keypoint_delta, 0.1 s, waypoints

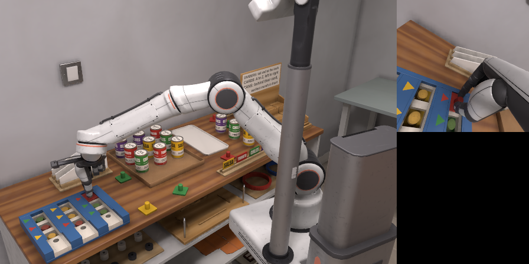R -390 756 1101, 0 100 6, -44 -5 89, 4, tips 21 47 177, 23 80 178, 9 64 89, -15 61 80, -31 59 72. Base. Camera 820, 0 44 90, 100 0 0

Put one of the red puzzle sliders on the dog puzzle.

R500500500502500496498500504t500498500i500502500m500500500r500500500l501500500 B500500500
